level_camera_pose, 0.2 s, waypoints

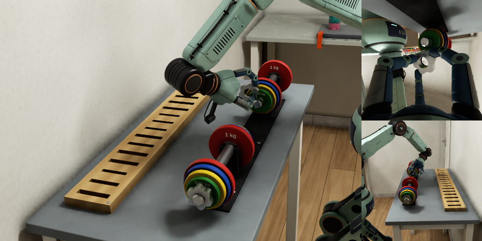R 156 507 1244, 68 44 58, -36 -49 79, 41, tips 0 -19 142, 32 8 145, -32 8 145. Base. Camera 635, -3 42 91, 100 6 0
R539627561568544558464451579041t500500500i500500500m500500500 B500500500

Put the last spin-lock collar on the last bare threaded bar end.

R542630559567542561470441575026t500499500i478498493m521498493
